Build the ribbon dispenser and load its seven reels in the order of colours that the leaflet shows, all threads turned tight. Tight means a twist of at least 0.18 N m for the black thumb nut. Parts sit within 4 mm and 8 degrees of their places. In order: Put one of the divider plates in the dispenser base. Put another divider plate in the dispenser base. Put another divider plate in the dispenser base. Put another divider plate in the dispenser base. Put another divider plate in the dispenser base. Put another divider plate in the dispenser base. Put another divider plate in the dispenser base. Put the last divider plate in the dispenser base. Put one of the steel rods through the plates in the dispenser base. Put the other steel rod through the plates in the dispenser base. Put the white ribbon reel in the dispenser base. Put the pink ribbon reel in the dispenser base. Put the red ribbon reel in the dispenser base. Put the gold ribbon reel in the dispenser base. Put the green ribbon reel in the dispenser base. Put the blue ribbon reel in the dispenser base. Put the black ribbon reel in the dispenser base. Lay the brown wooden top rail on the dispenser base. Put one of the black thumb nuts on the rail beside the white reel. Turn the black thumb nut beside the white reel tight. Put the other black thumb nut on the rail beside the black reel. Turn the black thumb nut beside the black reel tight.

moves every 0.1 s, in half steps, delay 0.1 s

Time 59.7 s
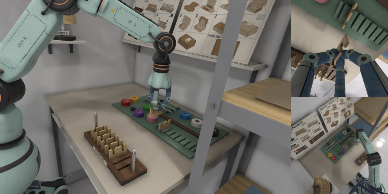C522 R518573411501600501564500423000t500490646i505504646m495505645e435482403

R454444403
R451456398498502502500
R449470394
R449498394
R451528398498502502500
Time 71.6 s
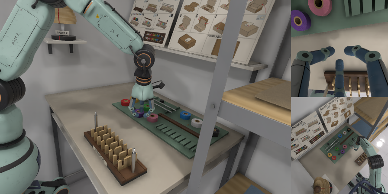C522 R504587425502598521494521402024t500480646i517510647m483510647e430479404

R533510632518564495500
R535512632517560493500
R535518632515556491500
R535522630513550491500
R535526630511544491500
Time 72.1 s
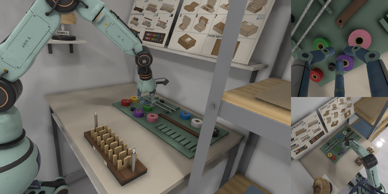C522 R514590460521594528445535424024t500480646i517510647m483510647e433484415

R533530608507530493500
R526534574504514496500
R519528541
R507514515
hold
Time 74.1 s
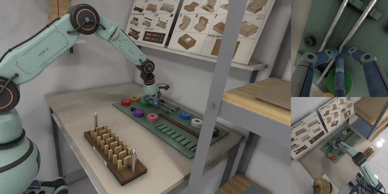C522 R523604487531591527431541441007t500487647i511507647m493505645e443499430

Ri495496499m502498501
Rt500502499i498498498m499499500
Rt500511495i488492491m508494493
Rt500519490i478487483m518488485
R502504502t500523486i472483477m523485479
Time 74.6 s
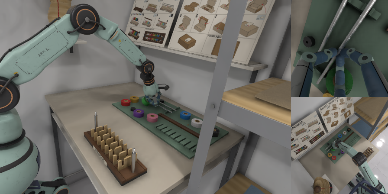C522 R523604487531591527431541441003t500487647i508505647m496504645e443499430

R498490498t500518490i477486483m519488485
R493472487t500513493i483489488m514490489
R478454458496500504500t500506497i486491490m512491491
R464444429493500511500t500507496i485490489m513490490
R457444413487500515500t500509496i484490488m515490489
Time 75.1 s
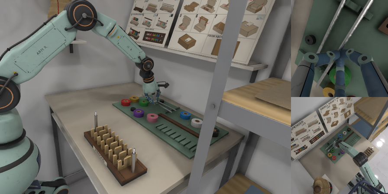C522 R521599483530592526430539440000t500493644i506505646m496504645e440494427

R456448407482502520500t500510495i483489488m516490488
R456450403478502526500i482489487m517489488
R456454399476500530500t500512493i481489486m518489486
R456456399474500530500i480490486m519488486
R456460399473502532500t500513492i479490484m520488484
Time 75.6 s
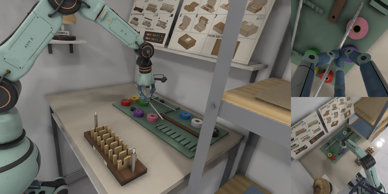C522 R509585457512599511424516436000t500492644i506502645m495504645e432483417

R456464401471502535500t500499501i497500499m502498499
R456466399469500535500t500507497i487494492m512492492
R455470395469500537500t500515491i478489483m521487483
R455476397471502537500t500518489i474486479m525486479
R455482393469502537500t500501502i497500501m501499501
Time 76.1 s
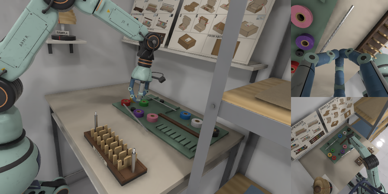C522 R496576429482597486425477438000t500492645i506502646m495503645e431481412

R455488393471500535500
R455496395473500532500t500501502
R453506394473500532500t500503499i495498498m503498498
R455522397476502530500t500505497i491496495m508495496
R470520434485500517500i492496496m507496497
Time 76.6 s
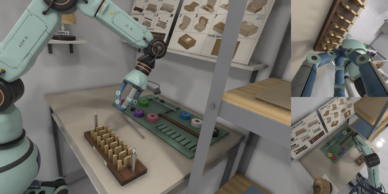C522 R483573400455581464437442449000t500491647i507503648m494504648e435483408

R490510475493500507500t500504498m507496497
hold
R500500500
R500500500
Ri493497496m506496496
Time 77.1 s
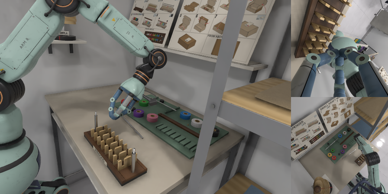C522 R479576391448575459441434453000t500492647i507503648m494503648e437484407

hold
hold
hold
Rm505497496
hold
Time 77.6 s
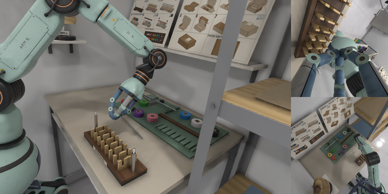C522 R479576391448575459441434453000t500492647i507503648m494503647e437484407

Ri494497496m505497497
Rt500495502i502502501m497501501
Rt500476506i520512506m475514507
Rt500444505i544526505m457524506
Rt500435498i557533499m445532500
Rt500451494i546527495m459524496
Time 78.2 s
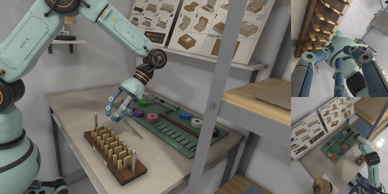C522 R479576391448575459441434453041t500468653i523512653m475514653e437484407

Rt500475493i528517493m472517493
Ri514508495m485509495
Rt500497499i506504497m493505496
Rm497502498
Rt500499500
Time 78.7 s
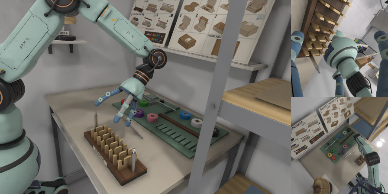C522 R479576391448575459441434453142t500419647i570540647m430540648e437484407

R500500502t500504500i496498500m503498500
R503494514502490498500t500513500i489494500m510494500
R506490530504476496500m510494500
R508496544507458493500t500510500i491495500m509495500
R508508548511442491500t500506500i491494500m509495500
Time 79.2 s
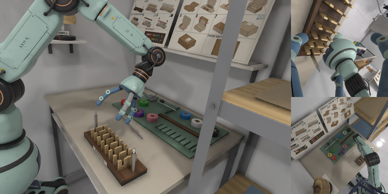C522 R480575394453576456445435448127t500429647i562536647m438536647e435483408

R506514544513434491500t500505500i490494500m509495500
R505516540515432493500t500505500i490494500m509495500
R505514534516432495500t500506500i490495500m509495500
R505514532518432495500t500507500i490494500m509494500
R504516530518432499500t500508500i490494500m509494500
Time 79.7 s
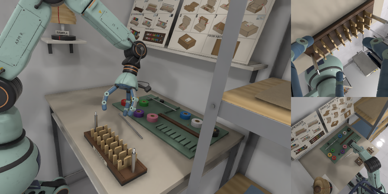C522 R483578405488584448482446418101t500438647i549528647m450529647e423477411

R504516528516434501500t500508500i490494497m510494499
R504516526516432503500t500508499i490494492m510494494
R504514524516432505500t500508499i490494488m511494490
R504514524517432507500t500508500i490494489m511494487
R506516524515434509500t500512494i490495493m510495491
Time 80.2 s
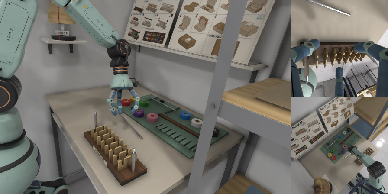C522 R485583413516592463538460417069t500450646i533519640m466519642e412471407

R506516524513434509500t500512491i490495497m509495495
R506516524513432511500t500512488i492495498m509495498
R508518523511432513500t500512491i495497499m505497499
R508520525507432515500t500509495i495497500m505497500
R508520525505430516500t500507498m504497500
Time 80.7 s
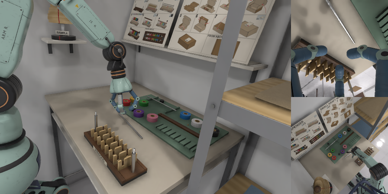C522 R487587421522597488584475452037t500468635i520511633m479512633e410470405

R508520527505430516500t500505499
R508522527503432516500t500505500m502499500
R510526529499430516500t500504500
R511530531497432516500t500504499i496498498m503498498
R511534533495434516500t500503500i500500499m501500500
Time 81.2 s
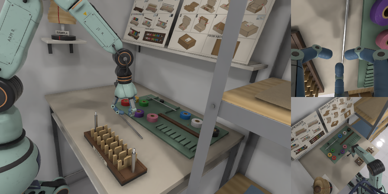C522 R489593428510599501599490513025t500477633i517510633m483510633e419474408

R508538529497446512500t500502499i497498498m504498498
R506538524497464508500t500502501i502501501m499501501
R503526514498482504500t500501500
R502510506500494500500i502501501
hold
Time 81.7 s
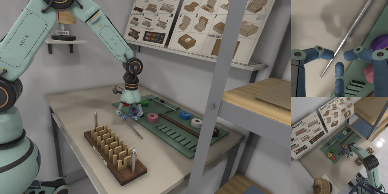C522 R491602435500600500585500552021t500481633i516509632m485509632e430481413

hold
R502518500
R506538500
R506540500
R502534500
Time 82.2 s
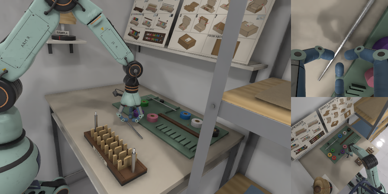C522 R491607435500600500585500552022t500481632i516509633m484510633e432483414

R500524500
R498514500
R500506500
hold
Rt500505500i496498500m504497500
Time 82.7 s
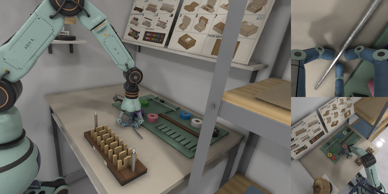C522 R491612435500600500585500552022t500481632i516509632m484509632e435485415

hold
Ri496498500
Rt500504500i496498500m504498500
Rt500499500i496498500m504498500
Ri496498500m504498500
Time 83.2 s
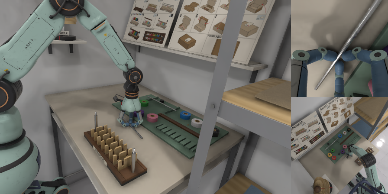C522 R491612435500600500585500552011t500486632i512507632m488507632e435485415

Ri496497500m504497500
Ri496497500m504497500
Ri496497500m504497500
Ri496497500m504497500
Rt500501500i499499499m501499499
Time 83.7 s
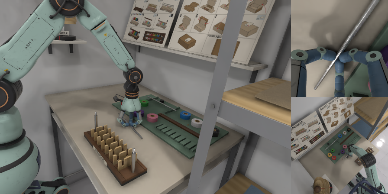C522 R492612435500600500585500552005t500484632i507504633m493504633e435485415

Rt500504498i496498496m504498496
Rt500506497i494497494m506497494
Ri493496495
Rt500505497i493496495m507496495
Rt500504498i495497496m505497496
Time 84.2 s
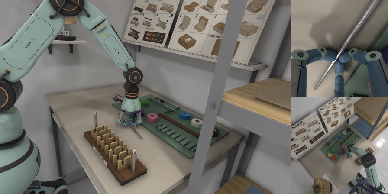C522 R491612435500600500585500552004t500485632i507504632m493504632e435485415

R500500500t500503499i496498497m504498497
R500494500
R500486500
R500482500
R500480500
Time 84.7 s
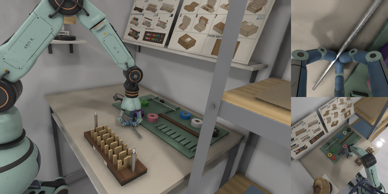C522 R491610435500600500585500552004t500485632i507504632m493504632e435485415

R500478500
R500476502
R505470508
R511464517
R521464530500498500500
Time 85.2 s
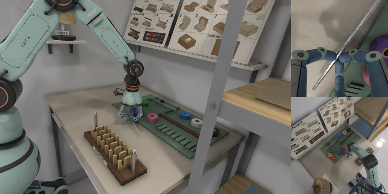C522 R492603437500600500585500552004t500485632i507504632m493504632e431482414

R530466542
R532472550500496500500
R532478552500494498500
R535482553502494498500
R535484553
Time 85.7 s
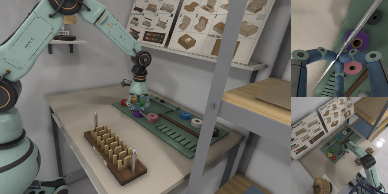C522 R500596449501600500583499555004t500485632i507504632m493504632e433484417

R537486553502496500500
R535488553502494498500
R534490551502494498500
R535492553502494498500
R537494555500494498500
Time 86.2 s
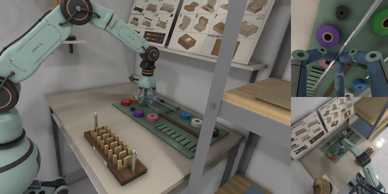C522 R510592463502600501581498559004t500485632i507504632m493504632e439491423

R537496553500494498500
R537500555502494500500
R535502553502496500500
R535506553502496498500
R535510553502496498500
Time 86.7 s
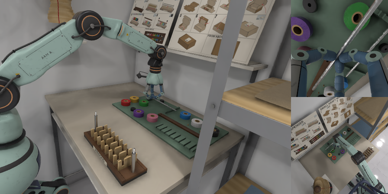C522 R519592478502600502578498563004t500485632i507505632m493504632e447503431

R534520549
R530530542
R518534527498498502500
R507532509496498504500
R502520502
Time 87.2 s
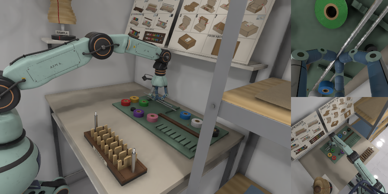C522 R526599488501600501576499565004t500485632i507505632m493504632e454522438

hold
hold
hold
R498514498502496502500
R498526498504492502500
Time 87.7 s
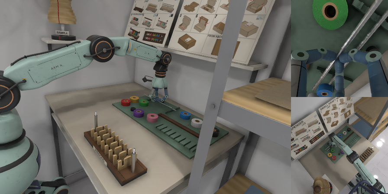C522 R526601488500600501576500565004t500485632i507505632m493504632e455525439

R500528498502492502500
R500520500i496497497
R500512500t500500499i501500499m500500499
Rt500494501i509504500m492505500
Rt500490500i514507500m486508500
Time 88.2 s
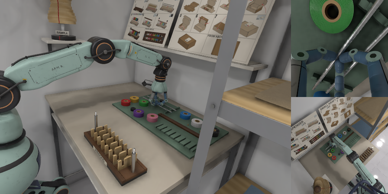C522 R526607488499600502573500568005t500485632i507505632m493505632e456526439

Rt500490501i515507501m486508501
Rt500495500i509505501m491505501
Rt500498500
hold
hold
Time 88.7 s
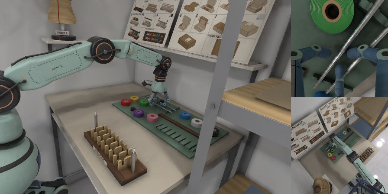C522 R526607488499600502573500568033t500475633i522512633m479512633e456526439

hold
R500496500
R500478500502504496500
R500458500501508494500
R498448500501506494500
R498452500500504496500
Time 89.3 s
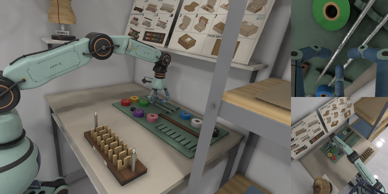C522 R526601488502600503576497565034t500475633i522512633m479513633e455522438

R500470500
R500490500
R500500500
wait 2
Rt500494506i506504506m494503506
Rt500479513i521512514m479512514
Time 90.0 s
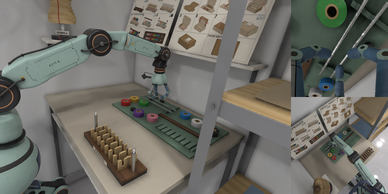C522 R526595488503600502576496565034t500475633i522512633m479513633e453519438

Rt500460515i534520515m466519515
Rt500455509i539522509m461523509
Rt500465502i528516502m472516502
Rt500480498i518511498m481511498
hold
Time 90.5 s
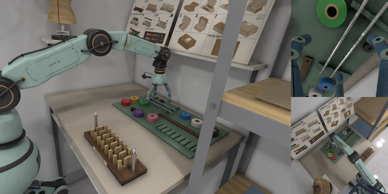C522 R526595488503600502576496565128t500427649i562536649m438536649e453519438

Rm495503498
Rt500505499i497498499m504498499
Rt500514499i491494499m510494499
hold
Rt500510499i491495499m509495499
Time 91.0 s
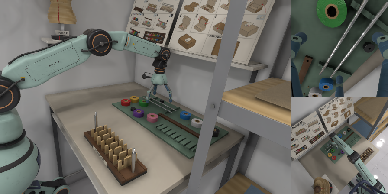C522 R526595488503600502576496565130t500428647i564537647m437537647e453519438

Rt500506500i490495500m510494500
Ri489494500m511494500
Rt500504500i489494500m511494500
Rt500505500i490494500m511494500
Rt500507500i490494500m511494500
